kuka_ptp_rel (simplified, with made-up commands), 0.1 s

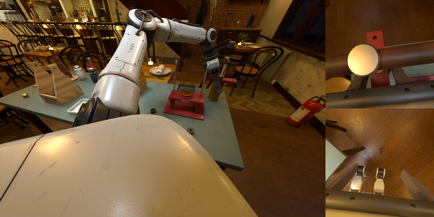R joints 140 16 -111 76 -43 98 -126, 435 -75 242, 0 0 -100, 0 -100 0, 128. L joints -40 123 24 69 141 -62 132, 567 473 75, 37 -28 -89, -59 -81 1, 53. Torso joints 195. Base. Head 70 40. Camera 100 81 374, 26 72 -64, 94 -34 0

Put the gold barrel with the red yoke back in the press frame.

R: PTP_REL {A1 -0.08, A2 -0.18, A3 -0.01, A4 -0.18, A5 0.00, A6 0.03, A7 -0.02}
L: PTP_REL {A1 2.79, A2 -0.68, A3 -0.76, A4 0.95, A5 -0.85, A6 -1.52, A7 0.77}
L: GRIP(42.8)
